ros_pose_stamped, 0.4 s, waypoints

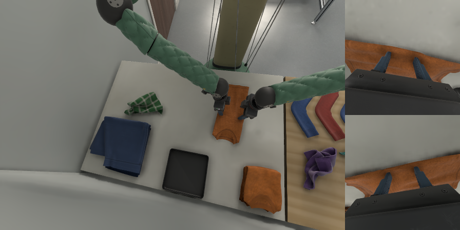R 651 -48 19, 2 22 -97, -100 8 0, 61. L 659 55 19, -3 -23 -97, 100 -9 0, 60. Base. Camera 1038 -136 881, -32 -19 -93, -21 97 -13
right_pose: {position: {x: 0.6510, y: -0.0484, z: 0.0195}, orientation: {x: -0.672, y: 0.732, z: 0.076, w: 0.084}}
right_gripper: {position: 0.0609}
left_pose: {position: {x: 0.6593, y: 0.0545, z: 0.0187}, orientation: {x: 0.734, y: 0.669, z: -0.086, w: 0.075}}
left_gripper: {position: 0.0604}
base: {forward: 0.0000, left: 0.0000, turn_left: 0.000}

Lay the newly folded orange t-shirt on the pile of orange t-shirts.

right_pose: {position: {x: 0.6513, y: -0.0488, z: 0.0155}, orientation: {x: -0.669, y: 0.734, z: 0.076, w: 0.085}}
left_pose: {position: {x: 0.6586, y: 0.0552, z: 0.0138}, orientation: {x: 0.731, y: 0.672, z: -0.085, w: 0.077}}
base: {forward: 0.0002, left: 0.0004, turn_left: 0.000}
